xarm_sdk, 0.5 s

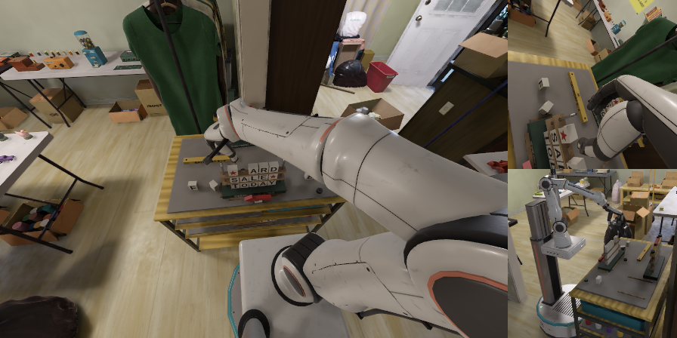R 479 209 287, 14 -17 -98, 77 63 0, 65, tips 21 23 176, 34 109 178, 9 110 178, -14 57 93, -30 56 85. Base. Head -6 53. Camera 14 149 798, 60 -7 -80, -11 -99 0
arm.set_servo_cartesian([479.4, 208.6, 286.6, -179.7, 12.6, 129.3])
arm.set_gripper_position(406)
arm.move_thumb(21.0, 22.9, 176.3)
arm.move_index(33.8, 109.1, 177.6)
arm.move_middle(9.4, 109.5, 177.6)
arm.move_ring(-14.2, 56.9, 93.5)
arm.move_little(-30.2, 55.6, 84.7)
base.move(0.0, 0.0, 0.0)
head.move(-6.2, 53.0)

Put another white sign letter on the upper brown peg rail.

arm.set_servo_cartesian([505.6, 227.6, 272.0, -178.7, 8.9, 149.7])
arm.move_thumb(21.1, 22.8, 176.3)
arm.move_index(33.7, 109.2, 177.6)
arm.move_middle(9.4, 109.6, 177.6)
arm.move_ring(-14.4, 57.8, 92.8)
arm.move_little(-29.7, 55.7, 84.9)
base.move(0.0, 0.2, 0.0)
